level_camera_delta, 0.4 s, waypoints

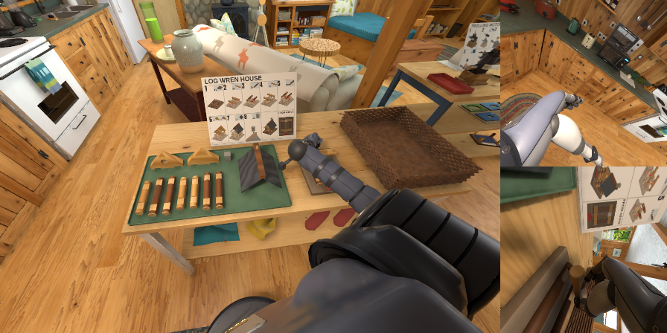R 287 565 560, 78 62 9, -12 1 99, 11, tips 15 28 124, 15 64 125, 7 45 62, -10 43 56, -22 41 51. L -578 114 17, -46 45 76, 74 -28 61, 96, tips 15 12 123, 21 -106 124, 4 -106 125, -13 -107 122, -28 -104 102. Base. Head -36 48. Camera 621, -1 76 65, 100 1 0

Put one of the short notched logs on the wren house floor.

R500516501499500500489t501514496i502486496m500500500r500500500l501499501 L500500500500500500500 B500500500
